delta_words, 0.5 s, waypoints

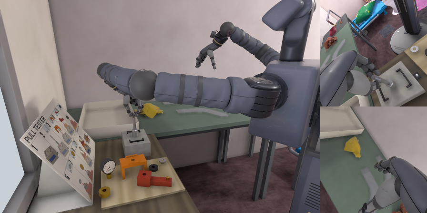R 261 140 1135, 0 100 0, -70 0 71, 96, tips 15 -12 123, 21 106 124, 4 106 125, -13 107 122, -28 104 102. L -125 313 832, 0 100 0, -98 0 -22, 9, tips 16 -35 125, 24 -59 125, 5 -59 125, -10 -43 56, -22 -42 51. Base. Camera 505, 0 32 95, 100 1 0

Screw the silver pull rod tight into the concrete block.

R up 1 near 1 tipaway 0 L right 1 near 2 ccw 54 open 1t500501499i500500500m501500500r501503504l501502506 B500500500
